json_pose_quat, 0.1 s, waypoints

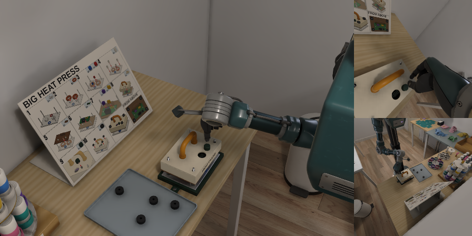R 439 -240 116, 1 -1 -100, 44 -90 1, 0, tips 15 37 125, 16 57 125, 6 44 74, -10 40 66, -21 39 60. Base. Camera 72 631 1024, 35 -66 -66, -88 -47 -1
{"arm": {"position": [0.439, -0.240, 0.116], "rotation": [0.005, 0.974, 0.226, 0.004], "gripper": 0.000, "thumb": [0.015, 0.037, 0.125], "index": [0.016, 0.057, 0.125], "middle": [0.006, 0.044, 0.074], "ring": [-0.010, 0.040, 0.066], "little": [-0.021, 0.039, 0.060]}, "base": [0.000, 0.000, 0.000]}

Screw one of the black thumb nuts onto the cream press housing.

{"arm": {"position": [0.439, -0.240, 0.122], "rotation": [0.003, 0.973, 0.230, 0.006], "gripper": 0.013, "thumb": [0.015, 0.024, 0.125], "index": [0.015, 0.069, 0.125], "middle": [0.006, 0.044, 0.075]}, "base": [0.000, 0.001, 0.001]}
